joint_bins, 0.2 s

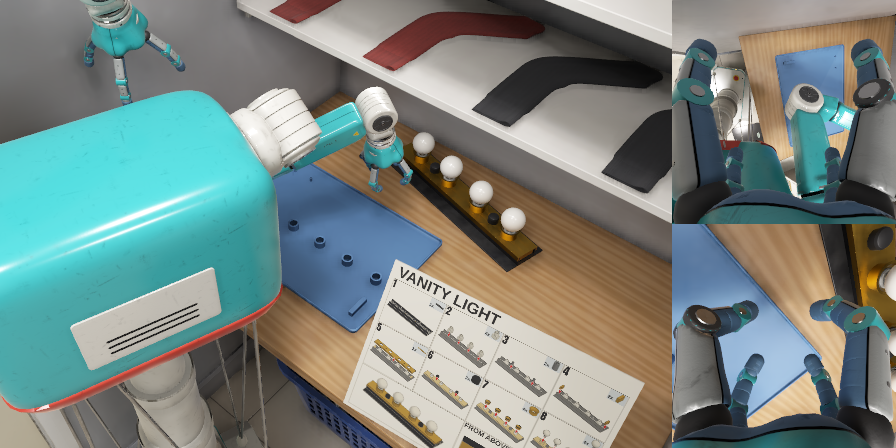R joints 39 -2 99 122 -33 -99 51, 185 -605 123, 7 -26 -96, -90 -44 5, 61, tips 0 -37 123, 37 0 123, 0 37 123, -37 0 123. L joints 153 20 -95 94 133 -59 -117, 272 -140 510, 32 -19 -93, 78 -50 37, 126, tips 0 73 123, 73 0 123, 0 -73 123, -73 0 123. Torso joints 608. Base. Camera -698 70 1157, 58 -36 -73, -51 -86 2

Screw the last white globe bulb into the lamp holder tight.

done
